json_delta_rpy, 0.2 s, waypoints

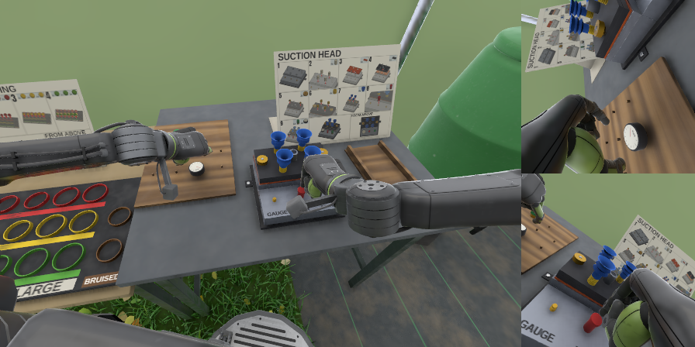R 432 -33 103, 30 17 -94, 89 30 34, 0, tips 21 44 80, 17 47 124, 6 43 74, -10 40 66, -22 39 60. L 490 281 82, 42 39 -82, -67 74 1, 36, tips 15 -12 124, 15 -82 125, 7 -44 74, -10 -40 66, -21 -39 59. Base. Head 10 49. Camera 99 15 511, 65 12 -75, 18 -98 0

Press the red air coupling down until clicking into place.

{"right": {"position": {"x": 0.0, "y": 0.6, "z": -2.0}, "thumb": {"thumb_x": 0.0, "thumb_y": 0.2, "thumb_z": -0.3}, "index": {"index_x": -0.3, "index_y": 0.4, "index_z": 0.5}, "middle": {"middle_x": 0.0, "middle_y": 0.3, "middle_z": 0.2}, "ring": {"ring_x": 0.0, "ring_y": 0.2, "ring_z": -0.4}, "little": {"little_x": -0.2, "little_y": -0.1, "little_z": 0.7}}, "left": {"position": {"x": 0.0, "y": -0.2, "z": -0.3}, "thumb": {"thumb_x": 0.1, "thumb_y": 0.0, "thumb_z": 0.0}, "index": {"index_x": 0.0, "index_y": -0.2, "index_z": 0.0}, "middle": {"middle_x": 0.0, "middle_y": 0.0, "middle_z": 0.1}, "ring": {"ring_x": 0.0, "ring_y": 0.1, "ring_z": -0.1}, "little": {"little_x": 0.2, "little_y": 0.0, "little_z": 0.1}}, "base": {"forward": 0.0, "left": -0.1, "turn_left": 0.0}}
